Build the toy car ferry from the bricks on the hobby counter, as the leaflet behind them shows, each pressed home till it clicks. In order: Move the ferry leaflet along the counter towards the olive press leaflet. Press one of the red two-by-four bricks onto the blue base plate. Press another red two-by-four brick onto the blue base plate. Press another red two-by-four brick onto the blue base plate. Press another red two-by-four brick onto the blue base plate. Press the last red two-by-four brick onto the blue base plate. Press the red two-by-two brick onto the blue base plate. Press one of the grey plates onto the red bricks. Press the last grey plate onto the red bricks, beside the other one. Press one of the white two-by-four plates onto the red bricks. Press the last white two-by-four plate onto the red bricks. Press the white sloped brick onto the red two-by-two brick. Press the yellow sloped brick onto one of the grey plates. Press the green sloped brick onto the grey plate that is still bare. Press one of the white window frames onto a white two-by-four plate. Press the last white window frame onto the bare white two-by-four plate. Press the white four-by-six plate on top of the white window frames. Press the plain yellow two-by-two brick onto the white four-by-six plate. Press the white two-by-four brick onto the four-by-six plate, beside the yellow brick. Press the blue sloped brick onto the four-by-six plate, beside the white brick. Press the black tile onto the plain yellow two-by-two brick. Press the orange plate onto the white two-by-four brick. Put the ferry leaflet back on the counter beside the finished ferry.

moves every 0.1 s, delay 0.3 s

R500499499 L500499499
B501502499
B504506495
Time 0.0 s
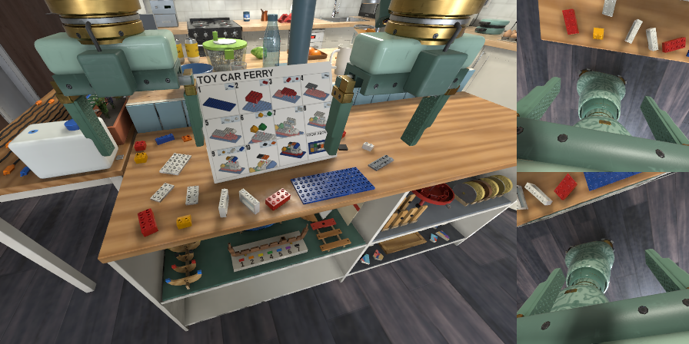C543 R539543309501600500598499518110e605511292 L465543309500600500598500518110e405497268 E489542

R499500500 L499500500 B509512489
B513517485
B516522481
B519526478
B521528475
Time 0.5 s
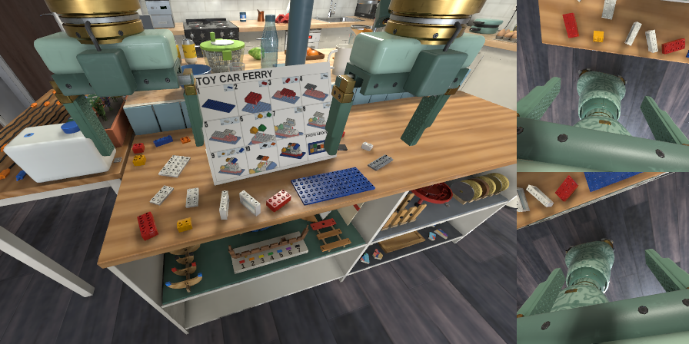C543 R539543310501600500598499518110e605511292 L464543309500600500598500518110e405497268 E489542

B521529474
B521528475
B520527477
B518524479
B514520482
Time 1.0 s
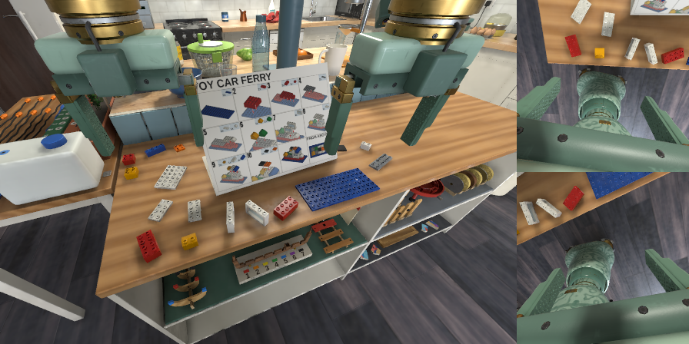C543 R539543309501600500598499518110e606511292 L464543309500600500598500518110e405497268 E489542

B511515487
B507509492
hold
hold
hold
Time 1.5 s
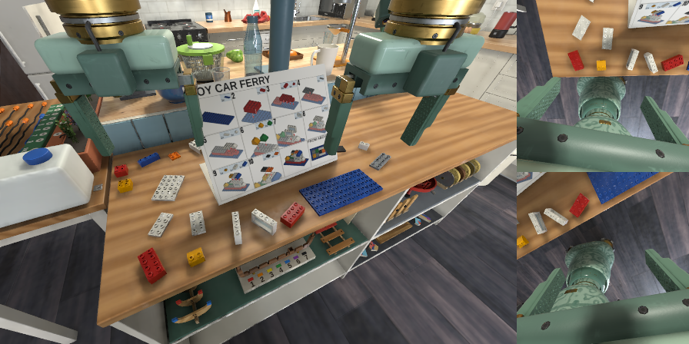C543 R539543309501600500598499518110e606511292 L465543309500600500598500518110e405497268 E489542

hold
hold
hold
hold
L495503510500491494460
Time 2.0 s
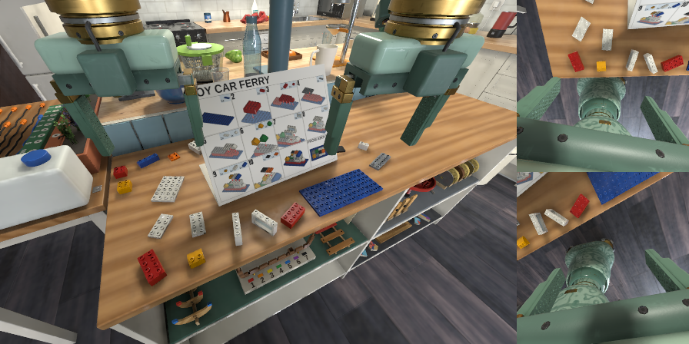C543 R539543309501600500598499518110e605511292 L464543309500600500598500518110e405497268 E489542

L489508522501481488460
L486510527500474483460
L488509527498470481462
L490507526496467479500
L491507526495467478500
L491506525493468477500
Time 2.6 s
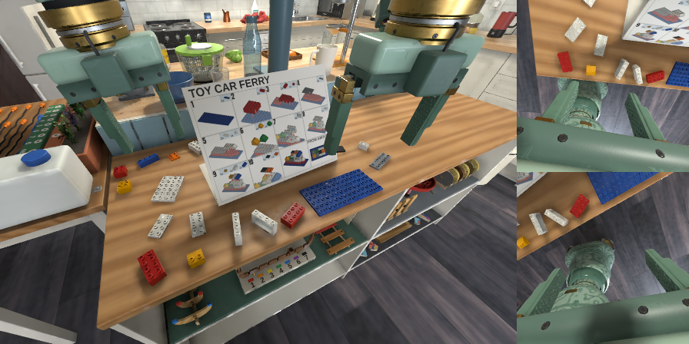C543 R539543309501600500598499518110e606511292 L460546318519598502587483546051e397505268 E489542

L492505523491469477500
L493505523489470476500e484527496
L493505523487471475500e485535500
L493505524485473475500e488538501
L494505524484474475500e491537501
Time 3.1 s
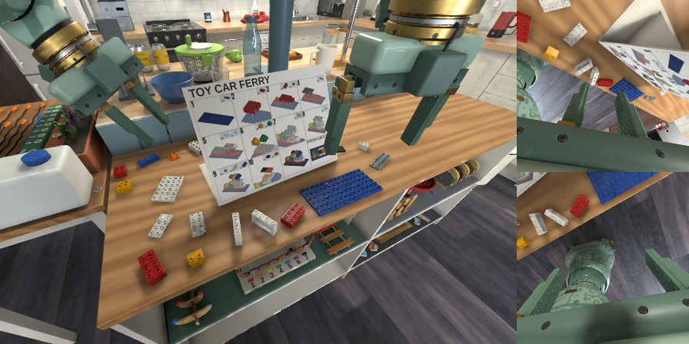C543 R539543309501600500598499518110e605511292 L456550331553584510535467588036e387517266 E489542

L496505524482476474500e495536502
L497506525481477473500e498534503
L501507527480479472500e503536506
L506509528480482473500e509538510
L511512526480485475500e513536511
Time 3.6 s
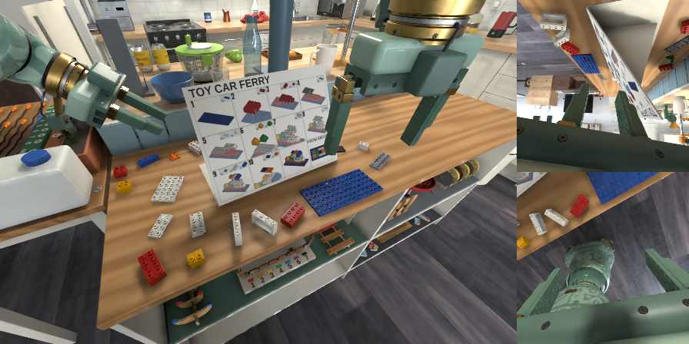C543 R539543310501600500598499518110e605511292 L453553345579557521478495597036e383536267 E489542

L513514521483488477500e513534509
L511516514488491483500e510529504
L507518508492495489500e508524501
L503512503e505515500
L501504500499499499500
